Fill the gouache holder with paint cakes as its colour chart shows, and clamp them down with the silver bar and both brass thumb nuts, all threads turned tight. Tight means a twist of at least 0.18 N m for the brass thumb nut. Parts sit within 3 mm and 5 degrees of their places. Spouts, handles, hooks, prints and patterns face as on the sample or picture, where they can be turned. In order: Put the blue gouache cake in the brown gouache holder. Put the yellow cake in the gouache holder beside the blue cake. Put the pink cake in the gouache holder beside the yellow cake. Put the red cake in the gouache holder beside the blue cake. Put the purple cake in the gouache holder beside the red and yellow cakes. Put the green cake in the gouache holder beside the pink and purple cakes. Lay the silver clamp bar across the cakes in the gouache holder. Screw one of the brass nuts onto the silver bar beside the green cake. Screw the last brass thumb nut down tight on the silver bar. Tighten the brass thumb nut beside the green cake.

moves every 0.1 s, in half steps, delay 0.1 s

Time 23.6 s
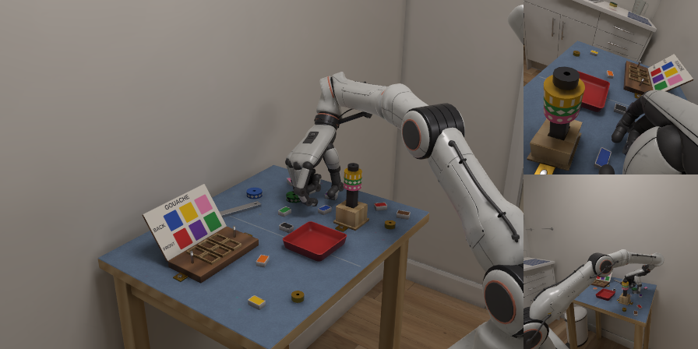C525 R533681593517597480423500436018t524540655i524597657m509562605r486557594l470555585e581609534

R509518491i501495500
R505512495i501495500
Rt500501500i500495500
R502498498t500502500i500495500
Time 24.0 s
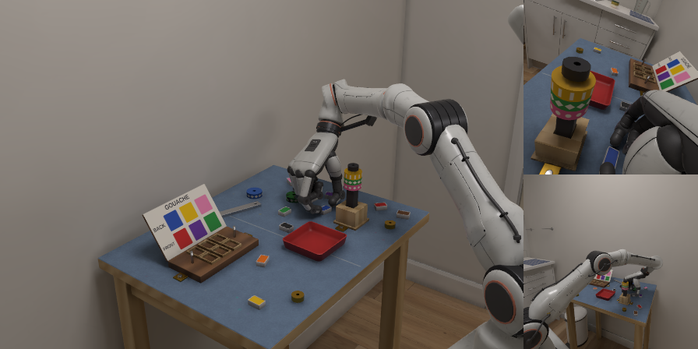C525 R534684592517597480423500436014t524541655i525591657m509562605r486557594l470555585e581608534

Rt500503500i500495500
R500498498t500503500i501494500
Rt500503500i501494500
R499498496t500500499i500498499
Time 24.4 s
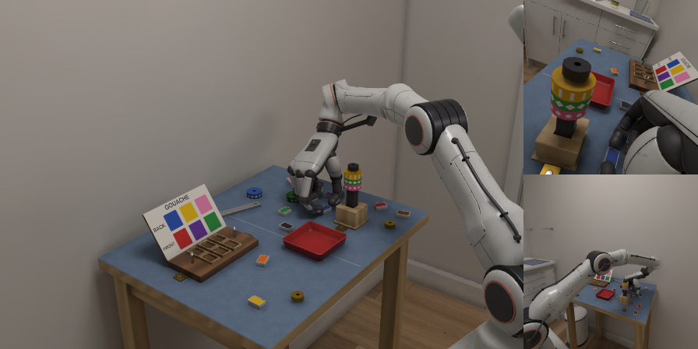C525 R534684592517597480423500436011t524542656i525587658m509562605r486557594l470555585e581608533

R499492496t500503498i500497497m500500498r499501498l500501498
R500482498t501506497i501495496m500500495r500500496l501501496
R502470500r500500496
R502464498t501507497i501493497m500500495r500500496l501501496
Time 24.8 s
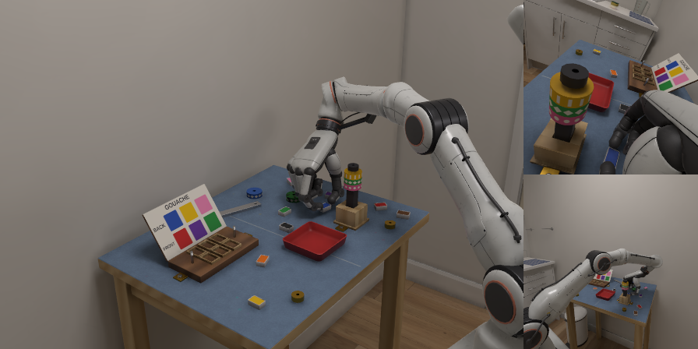C525 R534681592517597480423500436011t524542655i525587656m509562601r486557590l470556581e582607533

R502474498i501493498m500500496r500500496l501501496
Rm500500496r500501496
Rm500500496r500501496l500501497
Rm500500496r500501496l500501497
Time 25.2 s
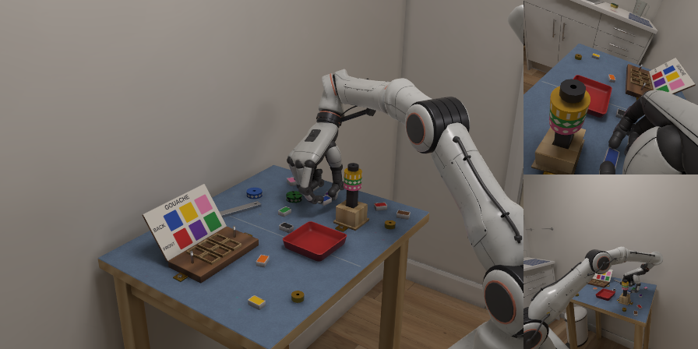C525 R534678592517597480423500436011t525542655i525587657m509562595r486558585l470557577e582607533

R498498498500502500500m500500496r499501496l500501497
R481494493500514500500m500501496r499501497l500501497
R462492488500528500500
R447494484500534500500m500502498r500502498l500501498
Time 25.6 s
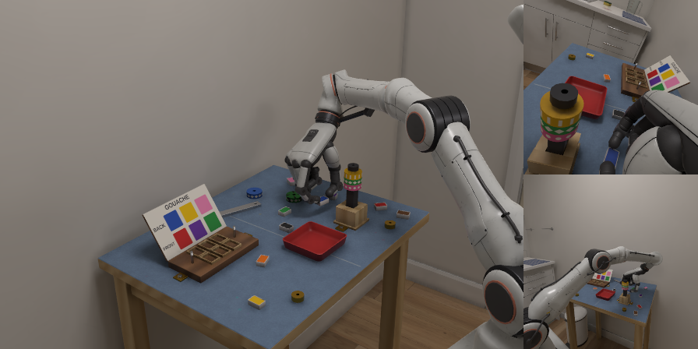C525 R530677590515596478417500444011t525542655i525587657m509563590r486558581l469559573e582605531

R437496481502536500500
R428500480502538502500
R426500479503540504500m500500499r499502499
R428504478503538504500
